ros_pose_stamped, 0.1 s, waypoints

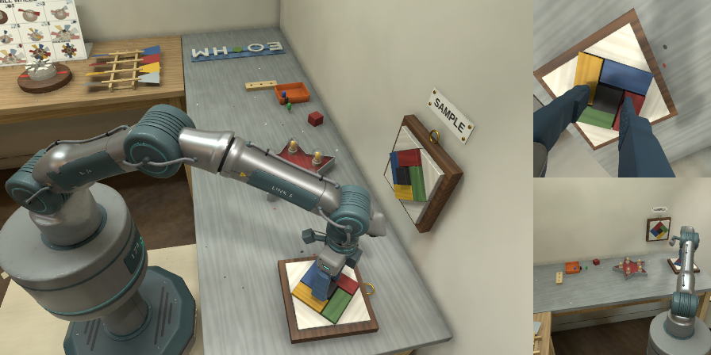R 715 -230 67, 0 -1 -100, 67 74 -1, 50. Base. Camera 526 -620 822, 6 70 -72, 100 -8 0
pose: {position: {x: 0.7147, y: -0.2295, z: 0.0669}, orientation: {x: 0.357, y: 0.934, z: -0.003, w: 0.000}}
gripper: {position: 0.0497}
base: {forward: 0.0000, left: 0.0000, turn_left: 0.000}

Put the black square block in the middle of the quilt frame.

pose: {position: {x: 0.7128, y: -0.2291, z: 0.0988}, orientation: {x: 0.353, y: 0.936, z: -0.004, w: 0.002}}
base: {forward: -0.0001, left: -0.0004, turn_left: 0.000}
